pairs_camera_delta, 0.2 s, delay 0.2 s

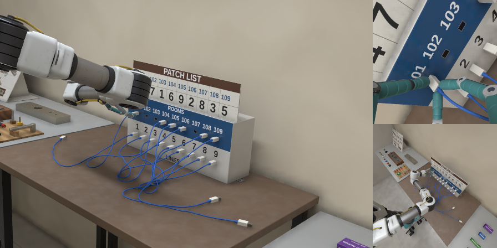R -209 -48 1877, 52 40 76, -43 89 -17, 15, tips 0 -15 199, 8 10 200, -10 11 200. Base. Camera 646, 7 -96 -28

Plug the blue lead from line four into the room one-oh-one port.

position x=-9 y=+0 z=-7 rotation rx=-2.8 ry=-1.4 rz=+2.4 grip=+1 thumb thumb_x=+0 thumb_y=+0 thumb_z=+0 index index_x=+1 index_y=+1 index_z=+0 middle middle_x=-1 middle_y=+1 middle_z=+0 | base forward=+0 left=+0 turn_left=+0.0
